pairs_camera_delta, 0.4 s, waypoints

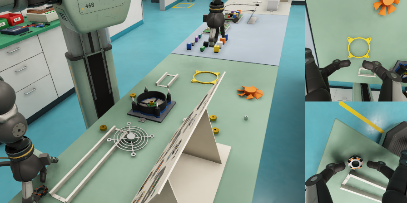R -316 252 695, 7 83 55, -12 -54 83, 48, tips 0 -34 129, 23 103 129, 0 32 131, -23 102 129. L 276 -257 1110, 6 84 54, -41 51 -76, 26, tips 0 23 129, 23 -102 129, 0 -20 131, -23 -103 129. Base. Camera 573, -8 -84 -54

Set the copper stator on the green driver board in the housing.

R: position x=+1 y=+6 z=+5 rotation rx=-0.1 ry=+0.1 rz=+0.0 grip=+1 thumb thumb_x=+0 thumb_y=+0 thumb_z=+0 index index_x=+0 index_y=+1 index_z=+0 middle middle_x=+0 middle_y=+1 middle_z=+0 ring ring_x=+0 ring_y=+0 ring_z=+0 | L: position x=+0 y=+0 z=+0 grip=-3 thumb thumb_x=+0 thumb_y=-2 thumb_z=+0 index index_x=+0 index_y=-1 index_z=-1 middle middle_x=+0 middle_y=+0 middle_z=+0 ring ring_x=+0 ring_y=-1 ring_z=-1 | base forward=+0 left=+0 turn_left=+0.0
